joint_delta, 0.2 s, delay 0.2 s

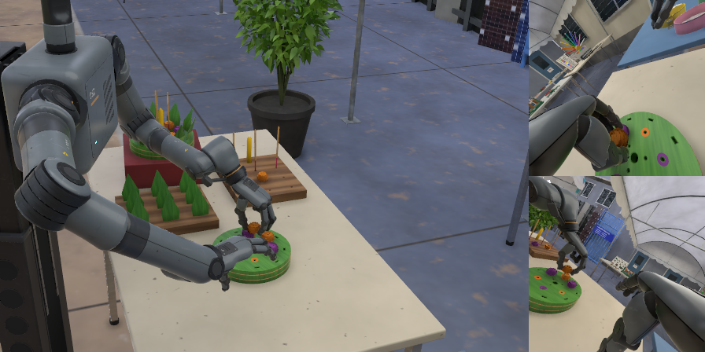R joints 50 85 -89 109 -125 -18 -156, 471 -165 172, 29 41 -87, 66 57 49, 96, tips 17 -13 122, 29 106 123, 6 107 125, -18 107 121. L joints 5 35 -44 118 5 -63 39, 479 93 116, 2 -2 -100, -95 31 -3, 28, tips 16 -23 123, 25 -67 124, 6 -67 124, -14 -43 56. Torso joints 767. Base. Camera 547 -1357 1038, -3 88 -47, 100 5 3

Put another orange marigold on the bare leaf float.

R500500500500500500499500t500500500i500500500m500500500r500500500 L527434457429450511520485t501489498i500505499m500507497r500501501 B500500500
